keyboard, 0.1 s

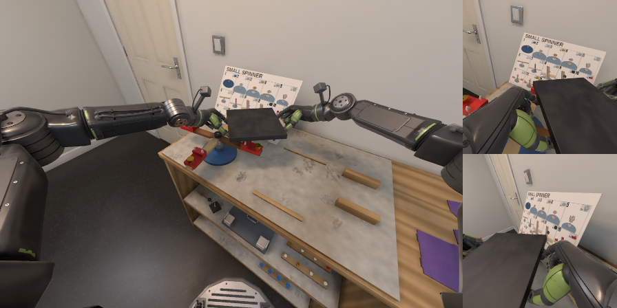R 190 349 534, -71 70 -5, -6 0 100, 45, tips 14 6 124, 15 88 126, 6 44 73, -10 41 65, -21 39 59. L -18 351 519, 71 70 5, 7 -1 -100, 48, tips 15 -4 125, 15 -90 125, 6 -44 74, -10 -40 66, -21 -39 60. Base. Head 3 44. Camera 511, 0 69 72, 100 0 0

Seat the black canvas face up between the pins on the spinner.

L> x1 B 0 0 2.8
